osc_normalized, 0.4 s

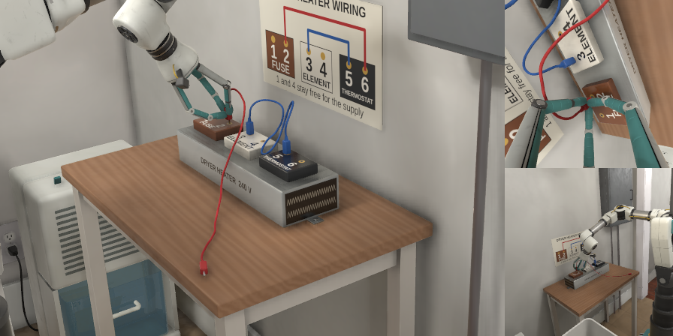R 636 148 126, 61 1 -79, -42 85 -31, 4, tips 0 -11 198, 3 1 198, -10 6 199. Camera -251 -1286 719, 51 77 -40, 82 -57 -6

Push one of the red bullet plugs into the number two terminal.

[0.002, 0.002, -0.036, -0.012, 0.049, 0.001, 0.57, 0.000, 0.000, 0.000, 0.003, 0.006, 0.003, 0.002, -0.007, -0.001]
